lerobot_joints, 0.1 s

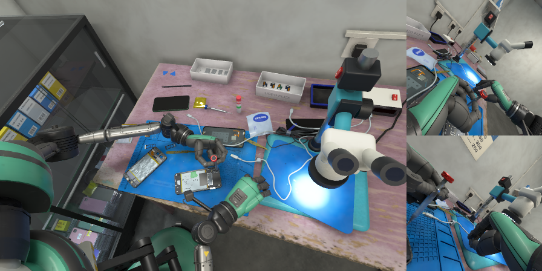R joints 28 13 -63 97 -42 -54 68, 514 85 49, 61 10 -79, 76 24 61, 0, tips 14 40 124, 22 48 125, 4 50 125, -12 51 122, -28 53 109. L joints 2 49 -16 92 141 -48 -19, 438 181 83, -15 -98 -15, -99 15 1, 0, tips 19 -37 106, 19 -53 107, 6 -46 62, -10 -43 56, -22 -42 51. Torso joints 246. Camera 362 -77 694, 13 52 -84, 88 -45 -15
{"right_j1.pos": 28.4, "right_j2.pos": 13.4, "right_j3.pos": -63.4, "right_j4.pos": 97.3, "right_j5.pos": -41.8, "right_j6.pos": -53.7, "right_j7.pos": 67.7, "right_grip.pos": 0, "right_thumb_x.pos": 13.6, "right_thumb_y.pos": 39.5, "right_thumb_z.pos": 123.5, "right_index_x.pos": 21.9, "right_index_y.pos": 48.3, "right_index_z.pos": 124.9, "right_middle_x.pos": 4.3, "right_middle_y.pos": 49.8, "right_middle_z.pos": 124.7, "right_ring_x.pos": -12.3, "right_ring_y.pos": 51.0, "right_ring_z.pos": 121.8, "right_little_x.pos": -27.8, "right_little_y.pos": 52.8, "right_little_z.pos": 109.2, "left_j1.pos": 2.1, "left_j2.pos": 49.2, "left_j3.pos": -16.2, "left_j4.pos": 92.4, "left_j5.pos": 140.7, "left_j6.pos": -48.3, "left_j7.pos": -19.2, "left_grip.pos": 0, "left_thumb_x.pos": 19.2, "left_thumb_y.pos": -37.0, "left_thumb_z.pos": 105.6, "left_index_x.pos": 19.2, "left_index_y.pos": -53.4, "left_index_z.pos": 107.0, "left_middle_x.pos": 6.4, "left_middle_y.pos": -45.6, "left_middle_z.pos": 62.3, "left_ring_x.pos": -10.4, "left_ring_y.pos": -42.9, "left_ring_z.pos": 55.9, "left_little_x.pos": -22.0, "left_little_y.pos": -41.6, "left_little_z.pos": 50.9, "t1.pos": 245.7}

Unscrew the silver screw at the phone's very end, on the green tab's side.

{"right_j1.pos": 28.4, "right_j2.pos": 13.3, "right_j3.pos": -63.4, "right_j4.pos": 97.0, "right_j5.pos": -41.9, "right_j6.pos": -53.6, "right_j7.pos": 67.8, "right_grip.pos": 0, "right_thumb_x.pos": 14.7, "right_thumb_y.pos": 42.4, "right_thumb_z.pos": 122.7, "right_index_x.pos": 22.4, "right_index_y.pos": 50.7, "right_index_z.pos": 124.9, "right_middle_x.pos": 4.3, "right_middle_y.pos": 49.6, "right_middle_z.pos": 124.6, "right_ring_x.pos": -12.3, "right_ring_y.pos": 50.9, "right_ring_z.pos": 121.8, "right_little_x.pos": -27.7, "right_little_y.pos": 53.4, "right_little_z.pos": 109.2, "left_j1.pos": -4.9, "left_j2.pos": 46.9, "left_j3.pos": -11.3, "left_j4.pos": 97.4, "left_j5.pos": 139.5, "left_j6.pos": -40.4, "left_j7.pos": -19.1, "left_grip.pos": 1, "left_thumb_x.pos": 20.6, "left_thumb_y.pos": -52.2, "left_thumb_z.pos": 96.9, "left_index_x.pos": 22.2, "left_index_y.pos": -38.7, "left_index_z.pos": 97.1, "left_middle_x.pos": 6.4, "left_middle_y.pos": -45.2, "left_middle_z.pos": 62.8, "left_ring_x.pos": -10.6, "left_ring_y.pos": -43.1, "left_ring_z.pos": 55.7, "left_little_x.pos": -21.6, "left_little_y.pos": -41.6, "left_little_z.pos": 50.8, "t1.pos": 246.5}
